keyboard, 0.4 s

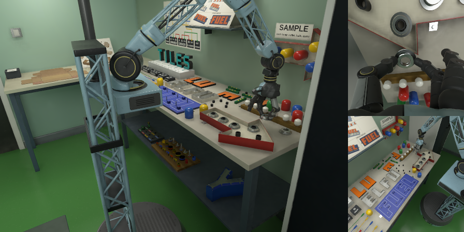R 460 538 1160, 0 100 0, -36 0 93, 41, tips 0 -34 176, 30 97 175, 0 31 178, -30 96 176. Camera 630, -2 42 91, 100 4 0

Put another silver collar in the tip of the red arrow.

> a42 r2 s76 q7 x15
